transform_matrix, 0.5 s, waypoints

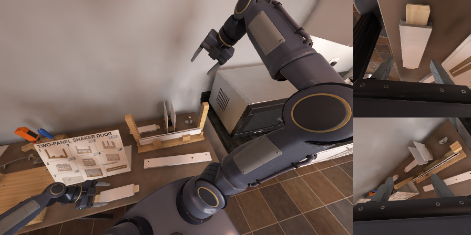R 430 -373 1365, 50 21 -84, -63 -58 -52, 80. L 319 246 846, -16 -56 -81, 96 -27 -1, 79. Base. Head -29 49. Camera 41 -37 1598, 58 -32 -75, -48 -88 0
right matrix: 0.594 -0.629 0.501 0.430 -0.789 -0.578 0.209 -0.373 0.159 -0.519 -0.840 1.365; gripper: 0.080
left matrix: 0.214 0.963 -0.164 0.319 0.785 -0.270 -0.558 0.246 -0.581 -0.009 -0.814 0.846; gripper: 0.079
base: 0.000 0.000 0.000
head: -0.500 0.850

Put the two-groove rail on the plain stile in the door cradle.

right matrix: 0.594 -0.629 0.502 0.430 -0.789 -0.578 0.209 -0.373 0.158 -0.520 -0.839 1.365
left matrix: 0.214 0.963 -0.163 0.318 0.785 -0.269 -0.558 0.245 -0.582 -0.009 -0.813 0.800
head: -0.500 0.849
